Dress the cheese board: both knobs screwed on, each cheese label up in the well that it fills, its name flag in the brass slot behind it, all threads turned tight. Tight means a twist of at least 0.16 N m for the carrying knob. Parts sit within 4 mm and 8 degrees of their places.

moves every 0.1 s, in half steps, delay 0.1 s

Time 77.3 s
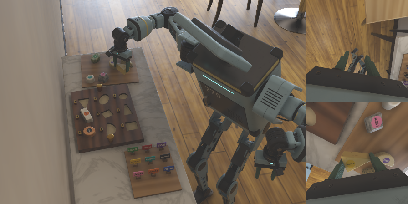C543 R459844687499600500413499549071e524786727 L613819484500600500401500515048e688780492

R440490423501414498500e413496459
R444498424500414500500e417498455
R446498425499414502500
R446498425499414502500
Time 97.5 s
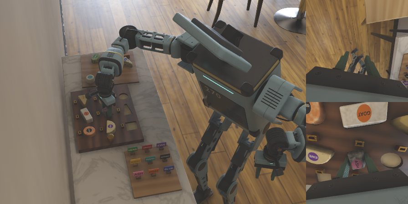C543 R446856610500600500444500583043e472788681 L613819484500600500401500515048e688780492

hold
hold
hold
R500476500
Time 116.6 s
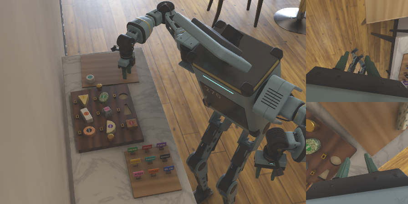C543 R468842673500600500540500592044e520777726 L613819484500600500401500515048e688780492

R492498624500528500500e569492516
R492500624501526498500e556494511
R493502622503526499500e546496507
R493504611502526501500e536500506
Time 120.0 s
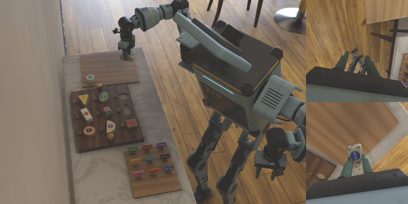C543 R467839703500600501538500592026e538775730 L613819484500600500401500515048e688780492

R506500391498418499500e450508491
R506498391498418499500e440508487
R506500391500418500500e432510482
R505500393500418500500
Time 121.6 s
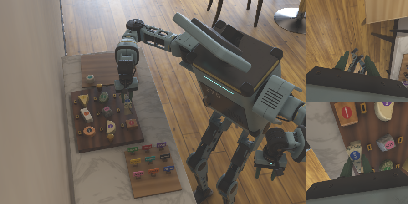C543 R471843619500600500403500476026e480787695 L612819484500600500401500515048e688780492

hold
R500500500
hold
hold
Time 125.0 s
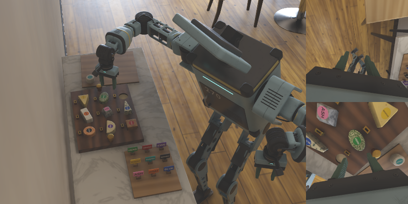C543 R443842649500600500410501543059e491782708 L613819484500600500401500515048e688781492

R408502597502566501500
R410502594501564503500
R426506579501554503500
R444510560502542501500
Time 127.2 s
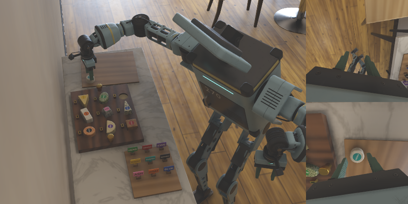C543 R416852679500600500458500591059e487784704 L612819484500600500401500515048e688780492

R500522500
R500512500
hold
R500500500
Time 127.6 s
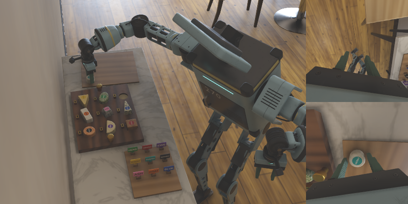C543 R416857679500600500458500591059e486785703 L612819484500600500401500515048e688780492

R500500500500500500477
hold
hold
hold
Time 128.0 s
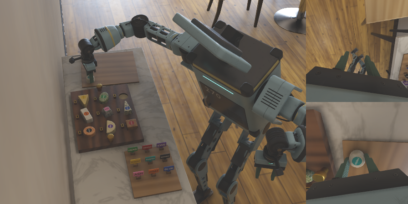C543 R416857679500600500458500591044e486785703 L612819484500600500401500515048e688780492

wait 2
R500456500500500500490
R506414496
R539412477
R573438451e535488537
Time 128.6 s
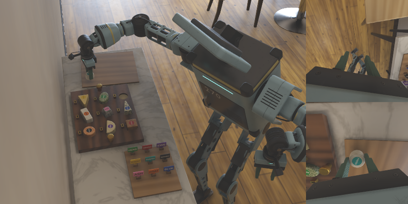C543 R416848678500600500458500591044e488784705 L612819484500600500401500515048e688780492

R595466434e537492536
R604488427e535494531
R606502426499498497500e527496524
R609504424
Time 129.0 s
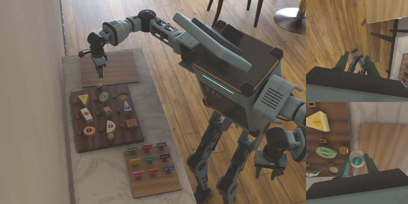C543 R434839665499600500458499591044e495781712 L612819484500600500401500515048e688780492

R607502424
R604506427500500500500
R583518442
R559530459499498497500
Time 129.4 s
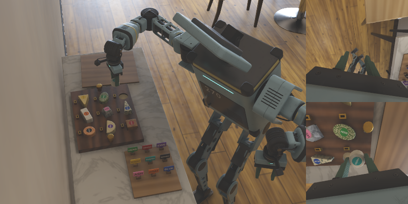C543 R456839649499600501457499590044e498781714 L613819484500600500401500515048e688780492

R532526478
hold
hold
hold
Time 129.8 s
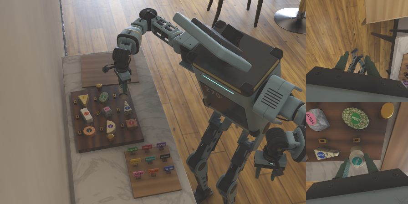C543 R464844644500600500457500590044e497781713 L612819484500600500401500515048e688780492

R500518500
R500536500
R501540498
R498534499
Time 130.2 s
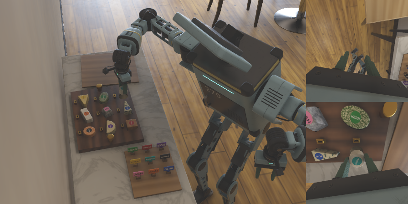C543 R464849644501600500457500590044e496781712 L612819484500600500401500515048e688780492

R500528500
R500522500499500502500
R501516498
R501512498
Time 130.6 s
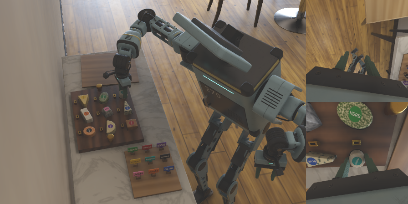C543 R464854644500600500457500590044e495781712 L612819484500600500401500515048e688780492

R500508500
hold
hold
R500504500500500500511
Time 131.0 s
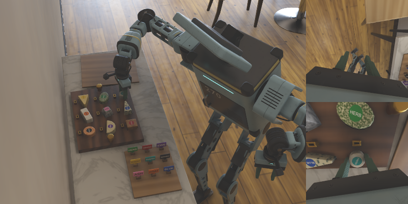C543 R464855644500600500457500590044e495781712 L613819484500600500401500515048e688780492

hold
hold
hold
R501476503
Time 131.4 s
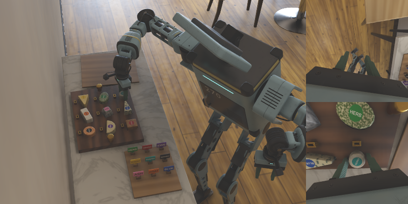C543 R464856644500600500457500590055e495781711 L612819484500600500401500515048e688780492

R499436502e512502509
R504420474500502500495
R513436428500504500500
R517462391500506500493
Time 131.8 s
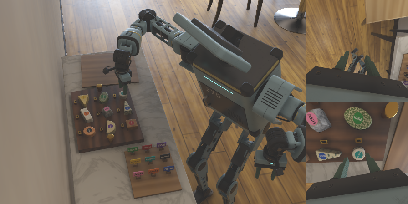C543 R465843640499600499458500591050e495782712 L613819485500600500401500515048e688780492

R519486374500508500500
R522496371500508500494
R522500373500508500500e428518382
R522500373500506500493
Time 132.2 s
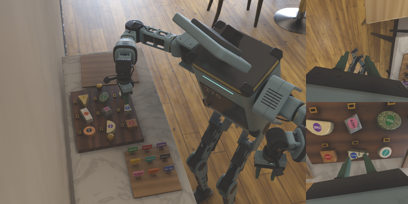C543 R469840614500600500463500593037e479786693 L612819484500600500401500515048e688780492

R522500373500506500500
R522500373500508500495
R522498373498508499500
R522498373498506499497e486504372
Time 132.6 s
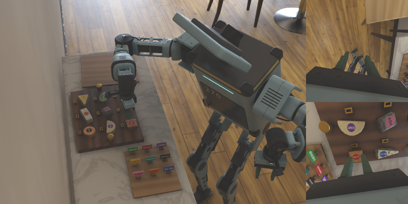C543 R474840583500600500468500595025e466791659 L612819484500600500401500515048e688780492

R523500376499506502500
R523500376499508502500
R522500373498508499500
R520500372498506499500
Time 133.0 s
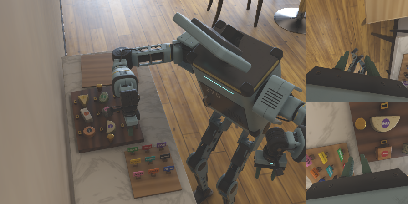C543 R478840559500600501473500596022e466791638 L612819484500600500401500515048e688780492

R521500375499506502500
R520506390499506502497
R515518413497504501500
R507520445497502501500
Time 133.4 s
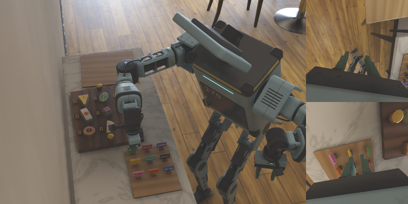C543 R482841534500600501477499597019e473791612 L613819484500600500401500515048e688780492

hold
R499502497
hold
hold
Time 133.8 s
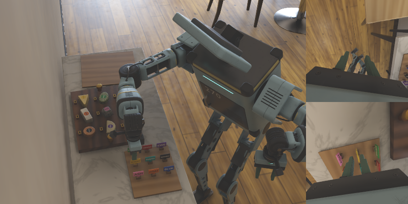C543 R482843529500600500478500598019e477792606 L612819484500600500401500515048e688780492

hold
hold
R506512502
R512524503
R512528503
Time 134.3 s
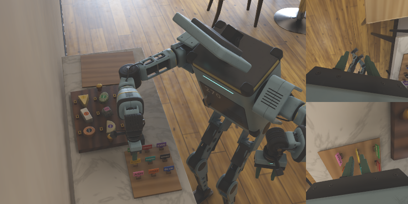C543 R483845530500600500478500598019e476792606 L612819484500600500401500515048e688780492

R506526502
R502526501
R500526500
R500520500
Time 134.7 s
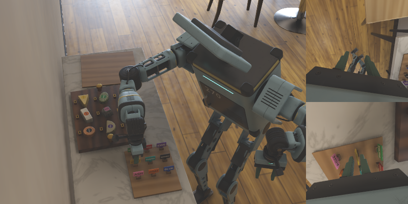C543 R484851530500600500478500598019e477795606 L612819484500600500401500515048e688780492

R500514500
R500508500500502500500
hold
hold
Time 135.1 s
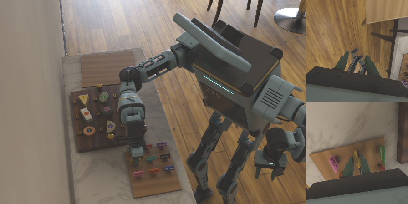C543 R484853530500600500479500598019e477797606 L612819484500600500401500515048e688780492

R498500499500500500481
hold
hold
hold
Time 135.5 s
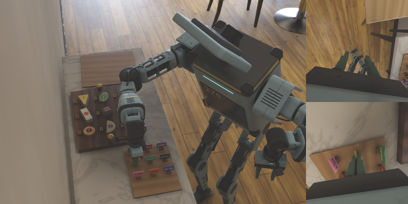C543 R484853530500600500479500598004e477797606 L612819484500600500401500515048e688780492

hold
hold
R502456501
R496414505500502500500
R472404532500514500500
